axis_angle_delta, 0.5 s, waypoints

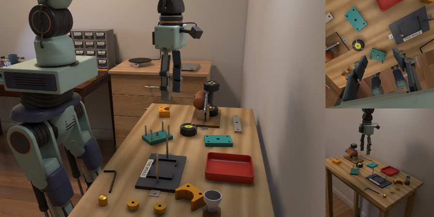R 468 -102 182, 0 0 -100, -15 -99 0, 76. Base. Camera 664 -919 430, -25 91 -34, 97 26 -1

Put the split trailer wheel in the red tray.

position: 3.2 9.4 -4.7; rotation: 0.03 0.00 1.00 19.1
base: -0.1 0.1 0.0
